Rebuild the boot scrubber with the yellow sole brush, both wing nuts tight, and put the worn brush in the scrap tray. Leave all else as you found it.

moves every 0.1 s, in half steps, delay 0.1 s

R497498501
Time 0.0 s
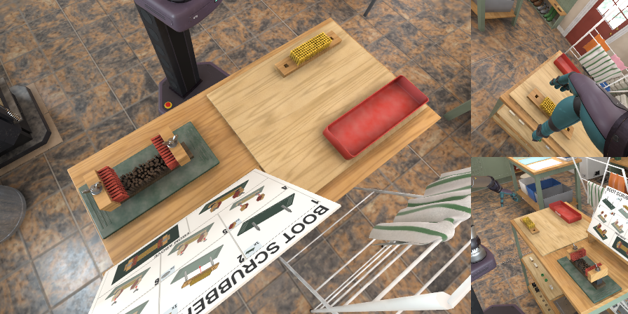C571 R576614438500600500577500436096t515488623i521606624m504606625r487607622l472604602e470531461

hold
Ri501500500r500489501l500498501
Ri502500500m501500500r500458494l502476507
Ri502500500m502500500r502437467l506446496
Rm502500500r503450448l507439468
Rl505462455
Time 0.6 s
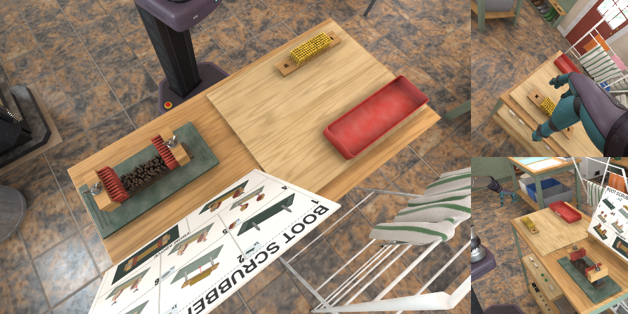C571 R576614438500600500577500436096t515488623i523605624m505606625r488550602l476562605e470531461

Rl501489465
Rl500500486
Rr500501495l501500495
Rl501501497 B502498494
Rr500500498l501500499 B507492481
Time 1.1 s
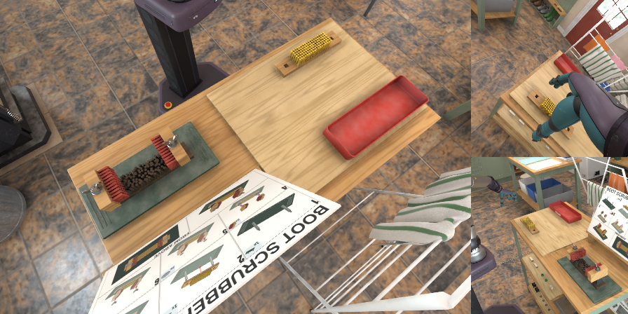C571 R576614438500600500577500436096t515488623i523606624m506606625r490540568l479538562e470531461

Rr500500499l500501499 B513483463
B518476447
B520472438
B521472438
B518476445
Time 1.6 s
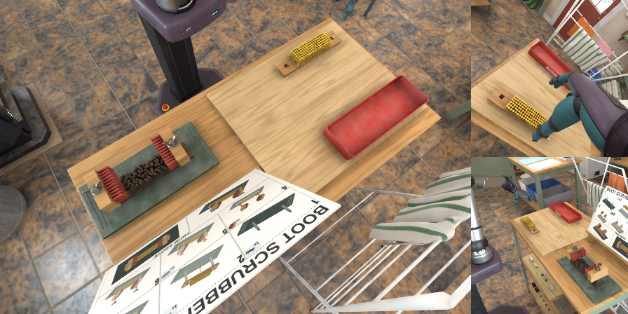C571 R568614403500600500565500424096t515488623i523606624m506606625r490540566l479539560e467531446

B514482458
B508490476
hold
hold
hold
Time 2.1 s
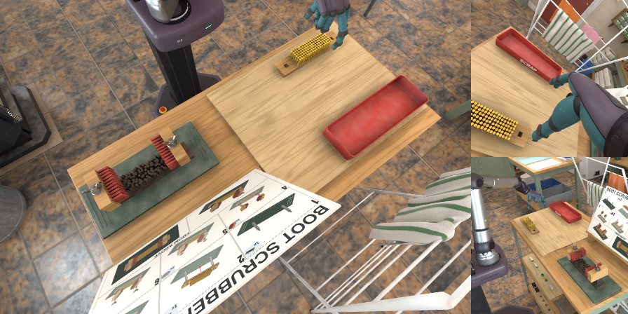C571 R559614382500600500557500418096t515488623i523606624m506606625r490540566l479539560e463531432

hold
hold
hold
hold
hold
R480496487500508500500t500511501i500485501m500488500
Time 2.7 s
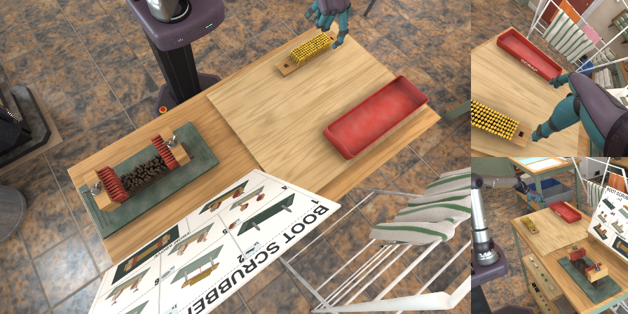C571 R560614382500600500557500418096t515488623i523606624m506606625r490540566l479539560e464531433

R460494470500516500500
R434490448500528500500t500514501i500488500m500488500
R417488433500538500500t500505500m500495500
R403486421500544500500t500505500i501498500m500495500
R398488418500546500500t500503500i500498500m500498500
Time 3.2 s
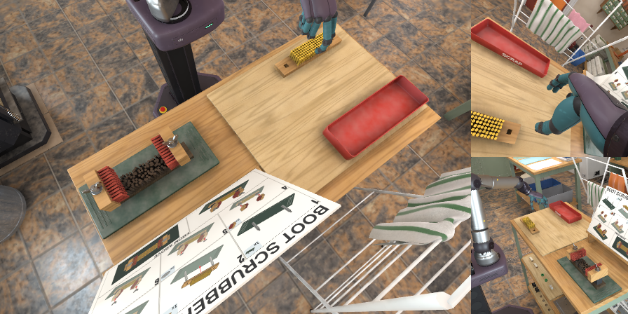C571 R549613373500600500541500409074t515502624i523590625m506592625r490540566l479539560e460531433

R397486417500546500500t500513500i500493500m500494499r500500498l500500498
R395486419500548500500t500505500i500497500m500498500r500500499l500500499
R395486419500548500500t500499500i500502500r500500501
R393488419499548502500i500504500r500500501l500500501
R393488419499546502500t500496500
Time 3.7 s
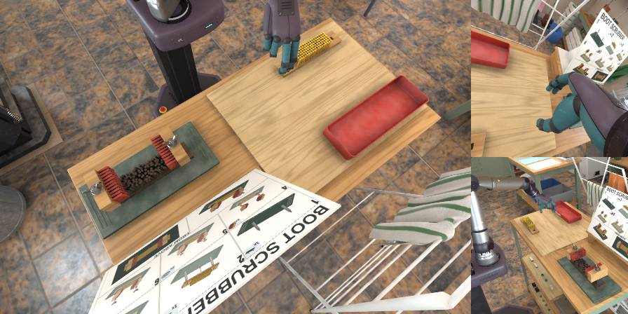C571 R527610355500600501507501400065t515508625i524587625m506588625r490540566l479539559e456530433

R393488422499546502500
R393490422500546500500
R392490424500548500500
R389490424500548500500
R390490427497548501500
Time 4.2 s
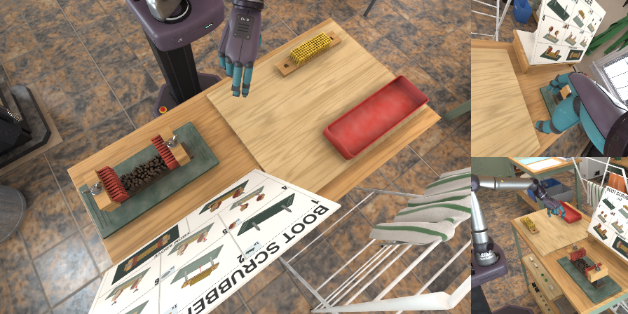C571 R504608337500600501472501404068t515506625i523588625m506588625r490540566l479539560e457530431

R389490429499546502500
R389492429499546502500
R388492430500546500500
R389492429498548499500
R390492431498548499500
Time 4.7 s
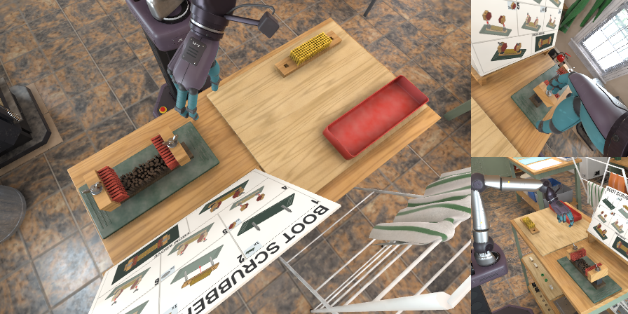C571 R481606321500600500440500420068t515506625i523588625m506588625r490540566l479539560e462532425

R393496434499544502500
R408514443499538502500
R427534455499530502500
R454548475500518500500
R476548489500510500500
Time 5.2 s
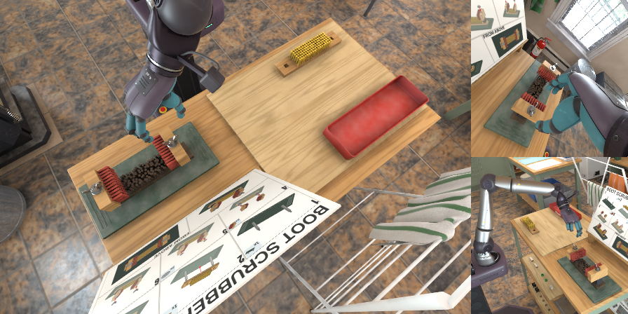C571 R461609308500600500419500441068t515506625i523588625m506588625r490540566l479539560e470536413

R491534499
hold
hold
hold
hold
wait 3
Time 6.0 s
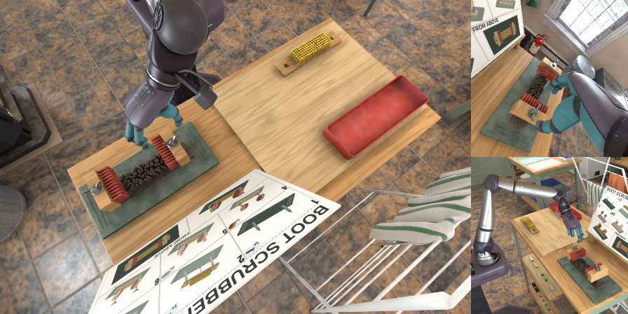C571 R459615307500600500418500443068t515506625i523588625m506588625r490540566l479539560e472538409

hold
R496502502
R496516502e506518502
R497530501e506534502
R499540502e503546502
R499532502e499536502
Re499520502
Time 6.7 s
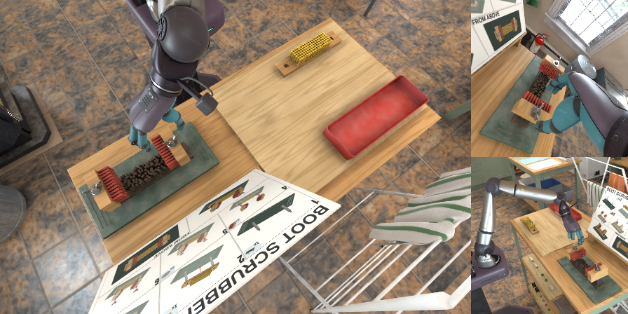C571 R459620307500600500418500443068t515506625i523588625m506588625r490540566l479539560e472542410

hold
hold
R491508487
R485516476
R480528468
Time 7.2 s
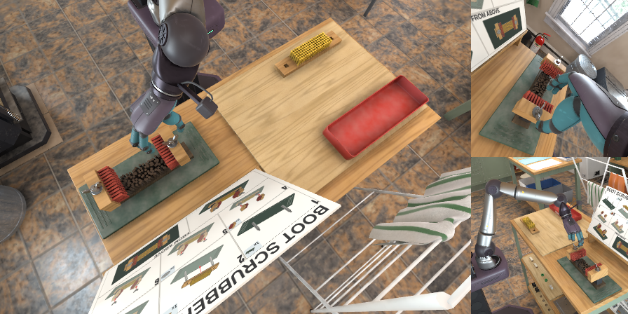C571 R459622306500600500418500443068t515506625i523588625m506588625r490540566l479539560e472545409

R482536469
R485538479
R491536492
R496522500
hold
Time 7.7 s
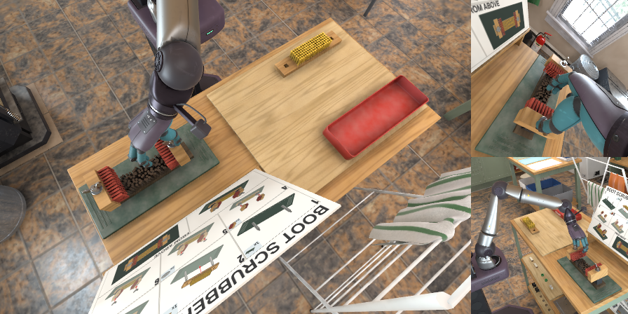C571 R456630301500600501418500443068t515506625i523588625m506588625r490540566l479539560e475548403

hold
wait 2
R501500520
R502500537
R488498549
R467498543
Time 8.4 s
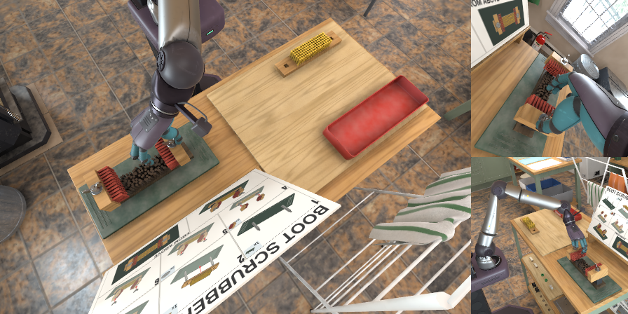C571 R456631304500600500418500443067t517506625i523588625m506588625r490540566l479539560e474547406

R448498526500500500500
R441498503t494498499
R446500477t493500499
R462500456t494503500
R488500445
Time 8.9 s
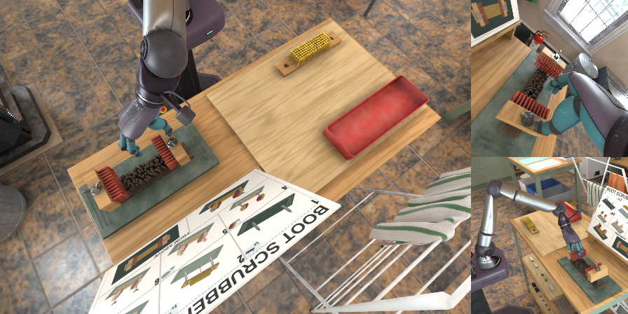C571 R448630307500600500418500443072t515501624i523588625m506588625r490540566l479539560e471545407

R513498447t499505501
R538498460t502505501
R551498480t504504501
R555498507t506502500
R550498530t506500500
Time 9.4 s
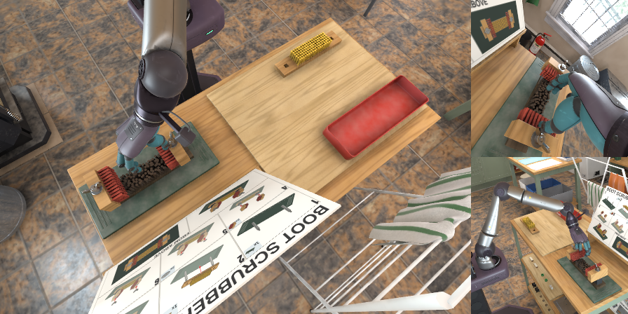C571 R450630297500600500418500443066t510508624i523588625m506588625r490540566l479539560e474550399

R530500550t505497500
R507500559t503495500
R479500555t501494500
R459498542t499495499
R445498519t497495499
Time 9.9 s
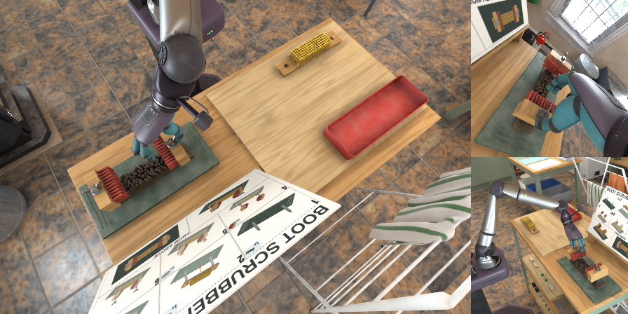C571 R456630306500600500418500443066t519508625i523588625m506588625r490540566l479539560e474546407

R441498495t496497499
R451498469t495500500
R468498451t495502500
R495498445t496504500
R517498447t499505501
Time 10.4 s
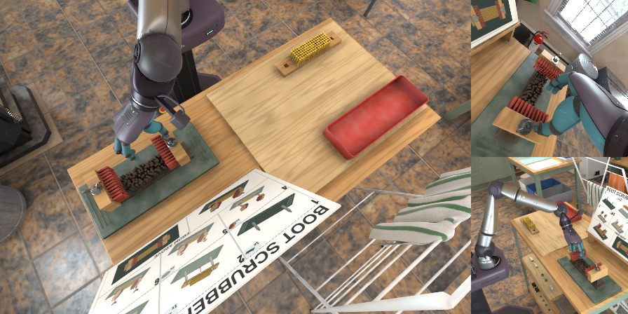C571 R446630304500600500418500443073t514501624i523588625m506588625r490540566l479539560e471546405

R542498465t502505501
R555498485t504504501
R556500512t505502500
R547500535t506500500
R525500554t505497500
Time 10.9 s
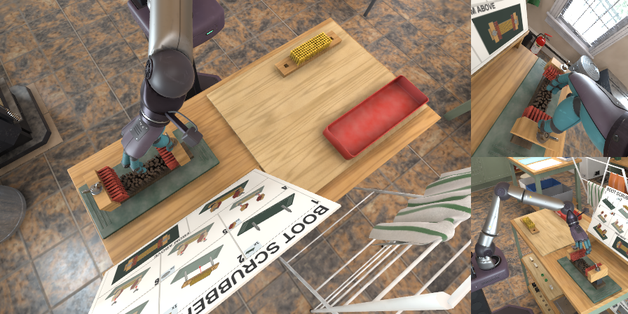C571 R454630297500600500418500443064t512509624i523588625m506588625r490540566l479539560e475550400

R502498560
R475498553t500495500
R455498537t498495500
R442498513t496495500
R442498491t495498500
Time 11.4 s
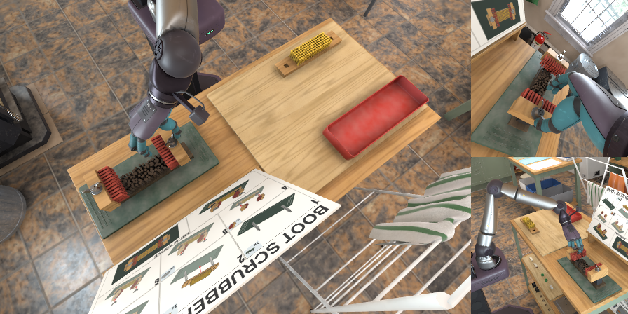C571 R454630308500600500418500443068t520505625i523588625m506588625r490540566l479539560e473545409

R455498466t495501500
R473498449t495504500
R500500445t497505500
R522500450t500506500
R544498469t503506500
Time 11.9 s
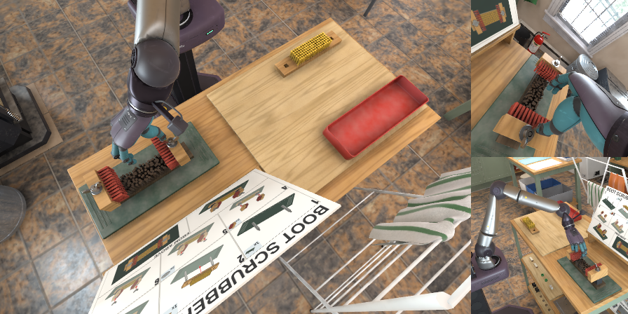C571 R446630301500600500418500443072t511501624i523588625m506588625r490540566l479539560e472548402

R554498490
R556498517t505502500
R544500538t505499500
R522500555t505497500
R497500560t503495500
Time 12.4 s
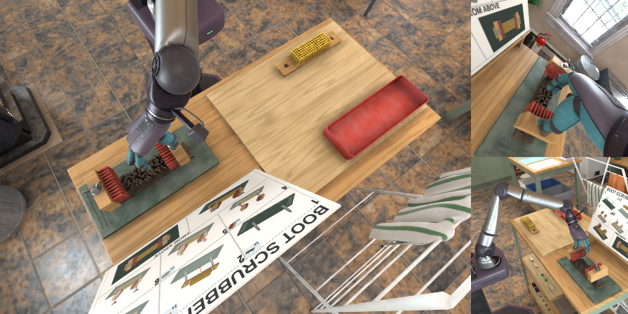C571 R456630299500600500418500443063t515510624i523588625m506588625r490540566l479539560e476549402

R470498550t500495500
R451498535t498495500
R442498508t496496500
R441498484t495498500
R457498460t494501501
